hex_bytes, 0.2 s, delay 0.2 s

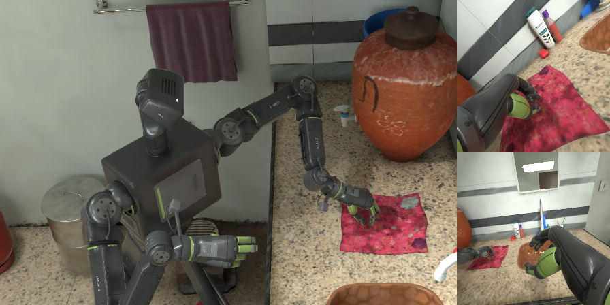R -85 1217 1134, 53 64 56, 84 -30 -45, 38, tips 15 20 124, 24 73 125, 6 73 125, -10 40 66, -21 39 59. L 288 1509 1463, 29 96 -5, -94 29 16, 4, tips 15 -37 124, 24 -56 125, 6 -57 125, -10 -40 66, -21 -39 60. Camera 2413, -6 63 77, 100 10 0

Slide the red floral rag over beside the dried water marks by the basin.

7AE83C90087B7627C494D80080080080080080080080080080080080080080080080382F876800800800F43800800800800800800800800800800800800800800800
